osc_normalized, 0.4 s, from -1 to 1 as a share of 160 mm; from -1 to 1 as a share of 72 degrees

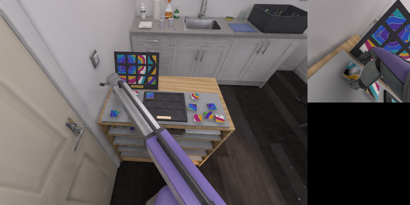R 551 751 56, 0 1 -100, 88 47 1, 62, tips 15 9 122, 24 86 123, 6 86 123, -9 32 79, -18 32 70. Base. Camera 25 208 751, 58 29 -76, 45 -90 0

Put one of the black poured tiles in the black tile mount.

[0.001, -0.001, -0.037, 0.000, 0.000, 0.000, -0.34, 0.000, 0.000, 0.000, 0.000, 0.000, 0.000, 0.000, 0.000, 0.000, 0.000, 0.000, 0.000, 0.000, 0.000, 0.000, 0.000, 0.000, 0.000]
